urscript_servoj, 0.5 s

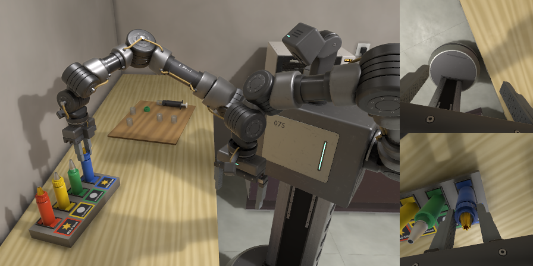R joints -34 127 16 83 -70 33 -4, 469 -604 143, 1 1 -100, -94 -33 -1, 32. L joints 138 -5 -105 105 -57 41 -154, 384 -45 213, 0 0 -100, 0 -100 0, 110. Torso joints 621. Base. Camera 938 256 742, -69 -53 -49, -62 79 1
servoj([-0.5926, 2.2246, 0.2851, 1.4449, -1.2161, 0.5793, -0.0656]) # right
rq_move(181) # right
servoj([2.4038, -0.0855, -1.8326, 1.8344, -0.9862, 0.7085, -2.6872]) # left
rq_move(0) # left
set_torso([0.621])
set_base([0.000, 0.000, 0.0000])

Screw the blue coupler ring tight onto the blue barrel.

servoj([-0.6029, 2.2149, 0.3094, 1.4371, -1.2365, 0.5682, 1.0066]) # right
rq_move(255) # right
servoj([2.4032, -0.0867, -1.8332, 1.8333, -0.9861, 0.7084, -2.6876]) # left
